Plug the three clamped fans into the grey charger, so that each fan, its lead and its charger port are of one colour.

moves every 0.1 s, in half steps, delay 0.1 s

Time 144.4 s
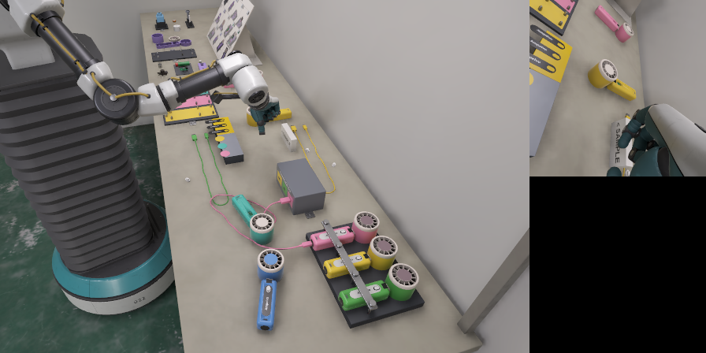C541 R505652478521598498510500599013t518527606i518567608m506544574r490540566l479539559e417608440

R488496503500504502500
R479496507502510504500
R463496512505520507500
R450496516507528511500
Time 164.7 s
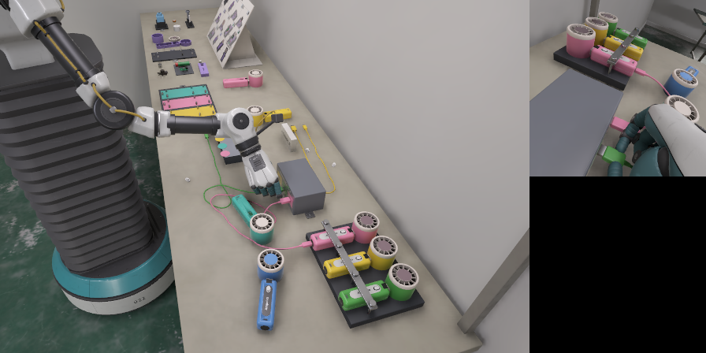C541 R513674432531595511529502404004t518533607i518559608m506545562r490543556l478542551e410619449

R509496507
hold
hold
hold
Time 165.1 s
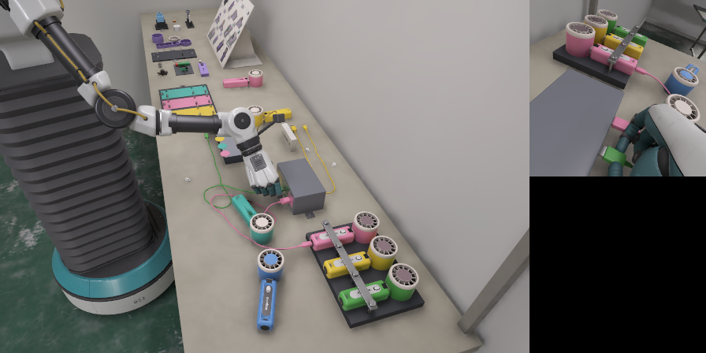C541 R513674432531594512529502404004t518533607i518559608m506545562r490543556l478542551e410619450

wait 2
R507494507
R511494507502498500500
R511494509
R511494509
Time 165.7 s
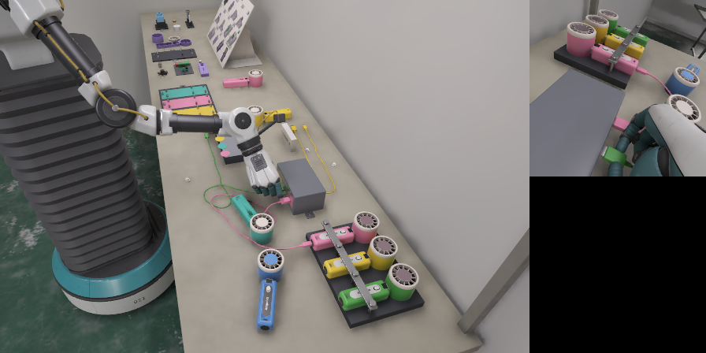C541 R514674433530594512529503404004t517533607i518560608m506545562r490543556l478542551e411618450

R511494509500498500500
hold
hold
R513494509500496498500
R515494510
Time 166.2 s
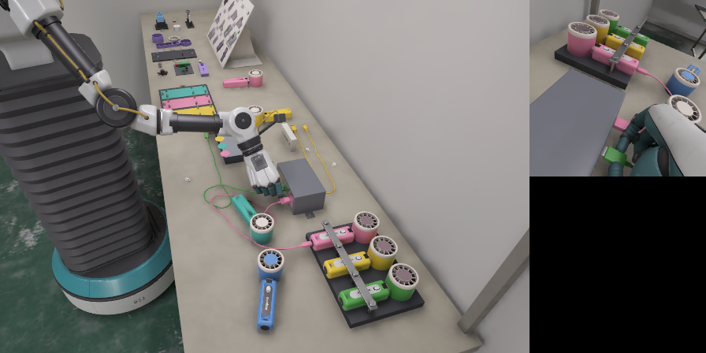C541 R514674433530595512530503405004t517533607i518560609m506545562r490543556l478542551e411618450

R517494510
R520494512
R520494512502496500500
hold
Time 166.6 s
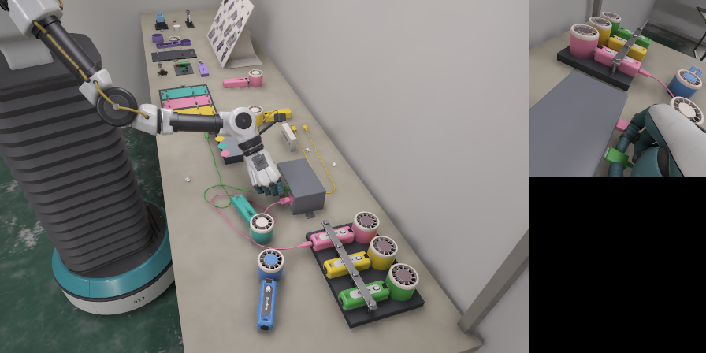C541 R515674433530595512531503405004t517533607i518559608m506545562r490543556l478542551e412618452

hold
R503494506
R498496502t503521487i504480487
R496496502t501508496i502492496
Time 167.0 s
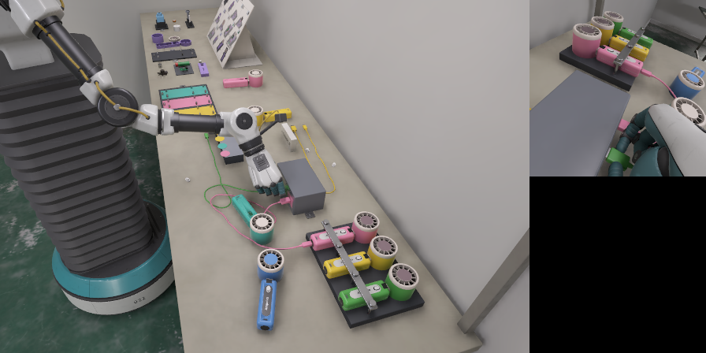C541 R515674433530594513532503405004t517533607i518559608m506545562r490543556l478542551e411618450

Rt500499500i500501500
Rt500496500i499503500
Rt500495501i499504500
hold
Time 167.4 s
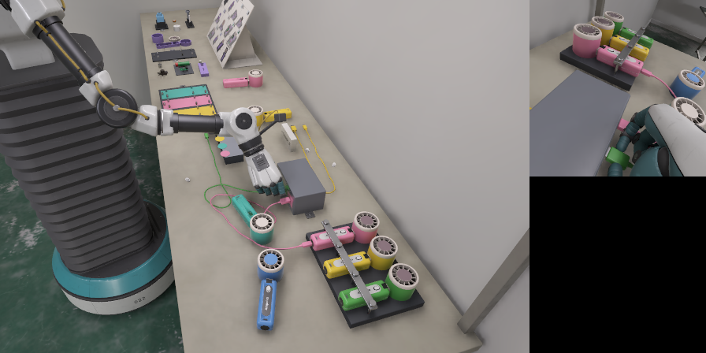C541 R515674433530594513532503405008t517530607i518562608m506545562r490543556l478542551e411618450

R498498500t500499500
Ri500502500
R496498498i499503500
R485500496
R475502491
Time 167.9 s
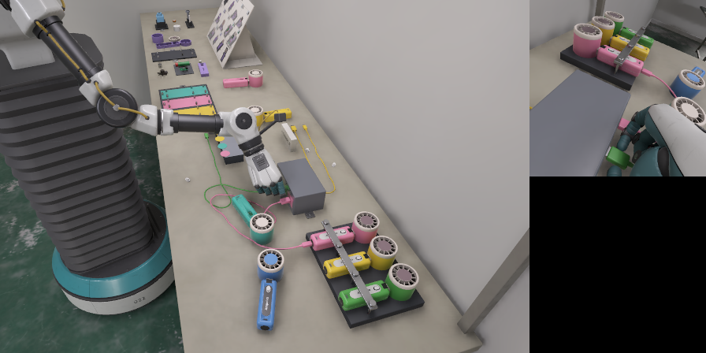C541 R515674433530594513532503405010t517529607i518563608m506545562r490543556l478542551e410619449

R470504487i499503501
R473502489
R483500494m500500501r500500501
Ri500499500m500499505r500498503l500499501
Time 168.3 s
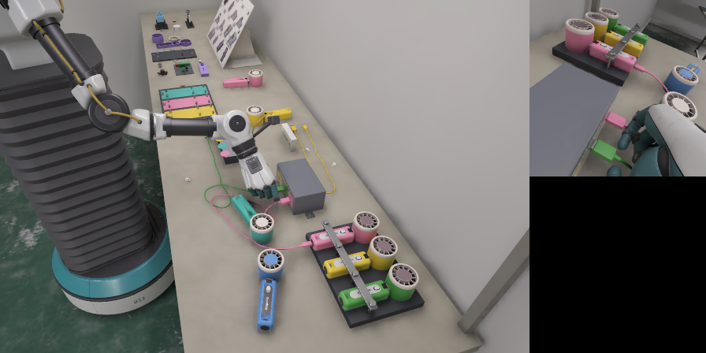C541 R510675431530594513532503405011t517529607i517566608m506545562r490543556l478542551e406620444

Rt500501499m500498507r500498506l501498505
Rm500498508r500499504l500498504
R498496502m500500506r500500503l501498504
Rm500501505r500500502l501498503
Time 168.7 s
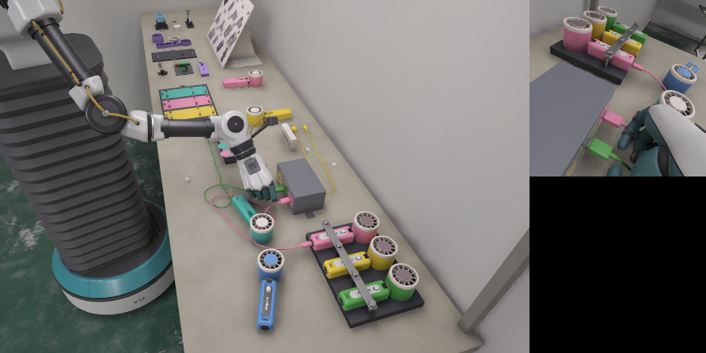C541 R509675431530594513532503405009t517530606i517565608m506542570r490541561l478540555e406620444

Rl501499503
R500496502r500500502
R502496502r500500502
R502496502t500504500i501494499r500499503l500501502
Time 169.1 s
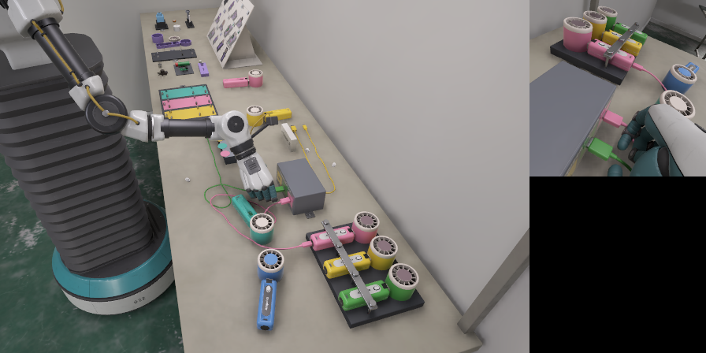C541 R510675431530594513532503405009t517530606i517565608m506544574r490541564l479538558e406619445

Rt500505500
R500496502i501495500
Ri500495500
R498496502i500495500
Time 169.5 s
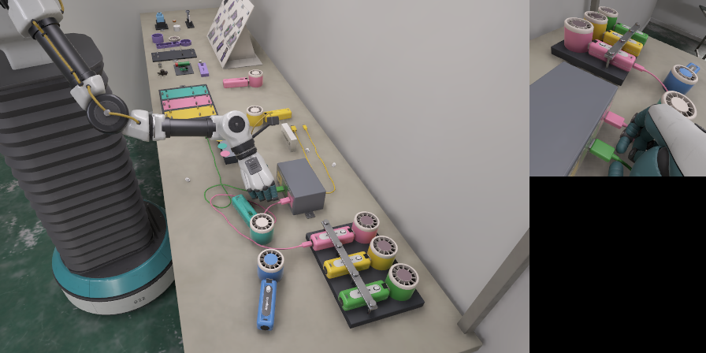C541 R510676431530594513532503405002t517534606i518559608m506544574r490540566l479539560e406619445

Rt500497500i500495500
Rt500496500i500495500
Ri500495500
Ri501495499
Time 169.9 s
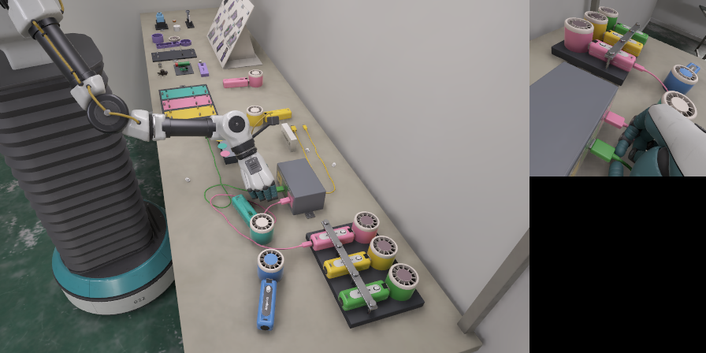C541 R510676431530594513532503405001t517532606i519553608m507544574r490540566l479539560e406619445

Ri501495498
Rt501504498i501496497r500501499l500500499
Rt501509496i501493495m500500497r500500497l500500497
Rt501512495i502491494l501500497
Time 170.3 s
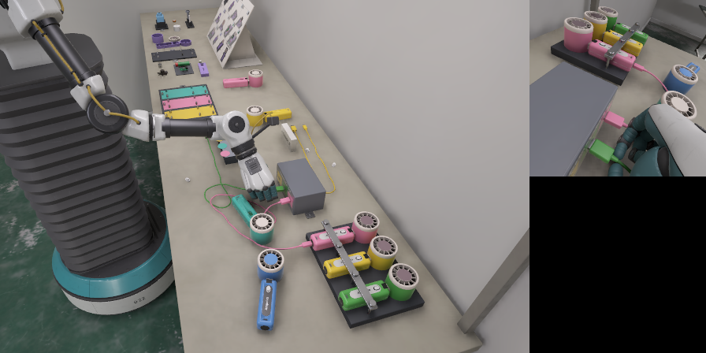C541 R510676431530594513532503405000t517533606i520550607m507544574r490540565l479539559e406619445

Rt501508497i501493496m500500497r500500497
Rt501508497i500492495m500500497r500500497l501501498
Ri501492496m500500497l501501498
Rt501506498i501493496m500500497r500500497l500500498
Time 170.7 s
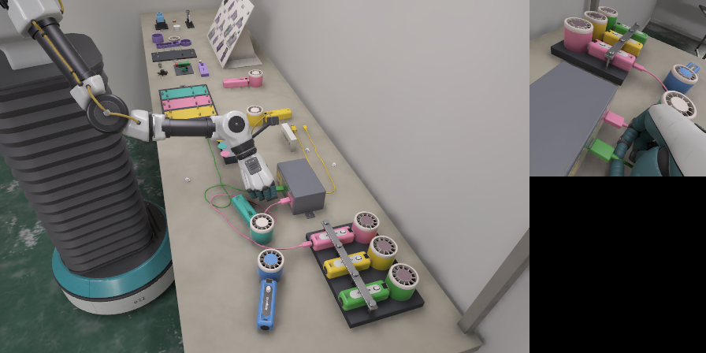C541 R510676431530594513532503405000t517536605i520550607m507544570r490540562l479540556e406619445

Rt501508497i501491495m500500497r500500497l500500498
R502494504t501509496i501490494m500500497l500500498
R507494505500498500500t501510495i500489493m500500497r500501497l500501498
R507494505t502511494i502489492m500500497l500501498
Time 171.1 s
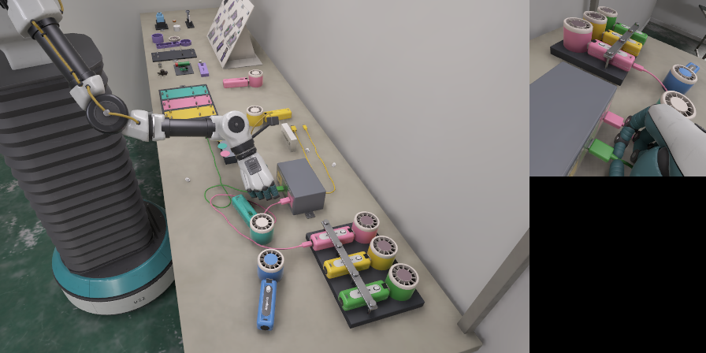C541 R510675431530595513532503405000t517535606i520550608m507544566r490540558l479540553e407619445

R507494505500498498500
R507494505m500501498r500501499l500501499
Rt501511495l500501499
Rr500502499
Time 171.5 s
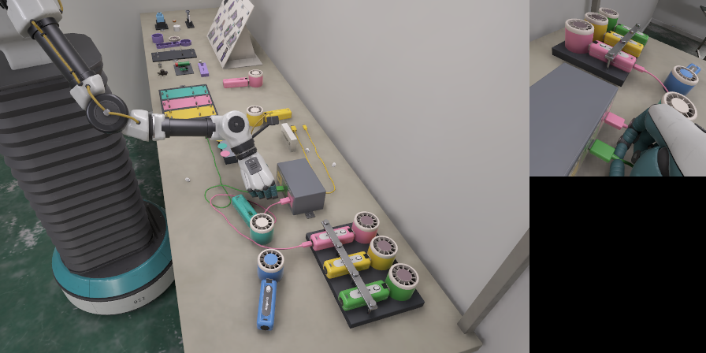C541 R510675431530594513532503405000t517536605i519549607m507545563r490541557l478542551e407619445

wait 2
R509494507500498500500
R511494509
R513494509500498500500
R513494509
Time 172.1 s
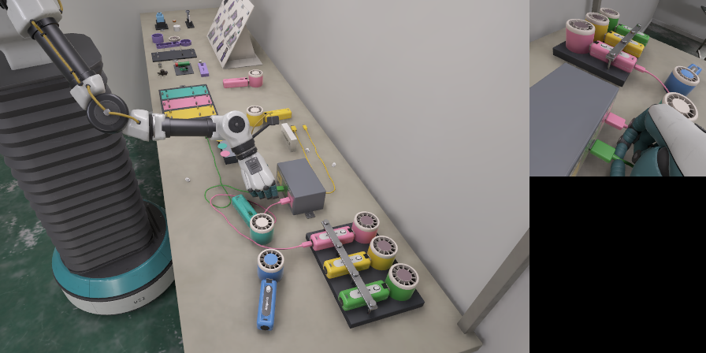C541 R511675431530594514533503406000t516536605i519549607m507545563r490543556l478542551e407619446

hold
hold
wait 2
R511492511
hold
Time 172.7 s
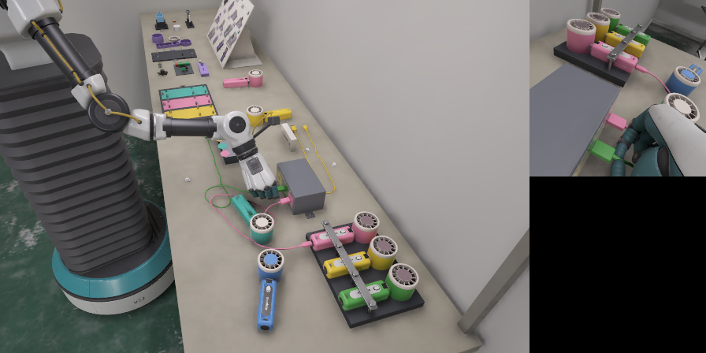C541 R511675431530594513533503406000t516536605i519550607m507545563r490543556l478542551e407619446

R514492513
hold
hold
R505494505
R496496500
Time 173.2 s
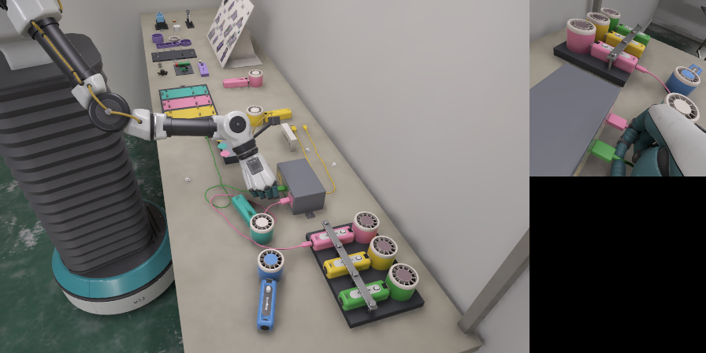C541 R511675431530594513533503406000t516536605i519550607m507545563r490543556l478542551e407619446

R496496500
Ri502489493
Rt502506498i501495496m500500502r500499502l500499501
R500496504t501498501i499506499m500500504r500499503l501499503
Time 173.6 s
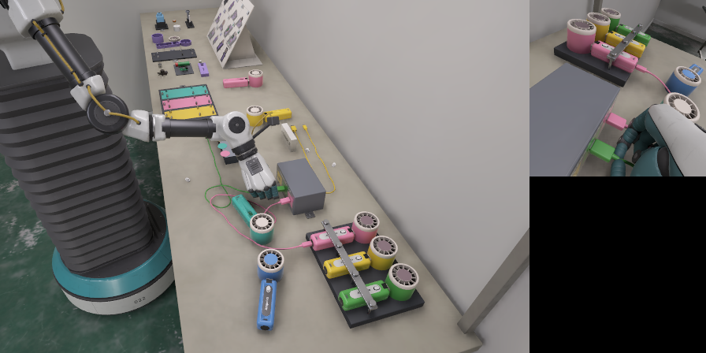C541 R511675431530594514533503406000t516536605i520550607m507545563r490543556l478542551e406619445

R500494504t501494502i498514500m500498508r500498508l501497506
R498492502t501492503i498514501m500499509r500499505l501498507
R498484500t501494501i498513501
R494476499i499504500m499500504r500500502
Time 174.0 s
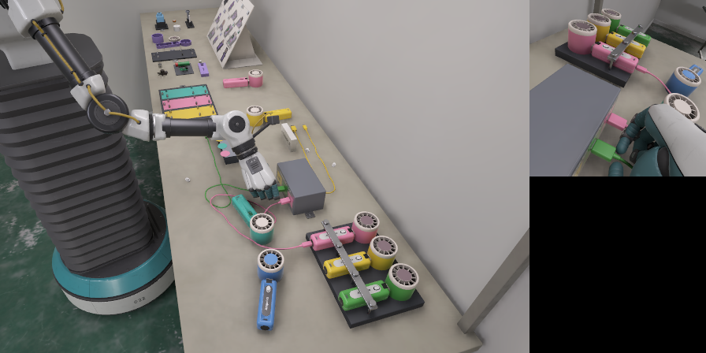C541 R511675431530594514533503406008t517530607i518563608m507543572r490541563l479539557e406619444

R485462496t500500499l500500501
R475454493i500498500r500500502l500500501
R473456493r500500502
R475464495
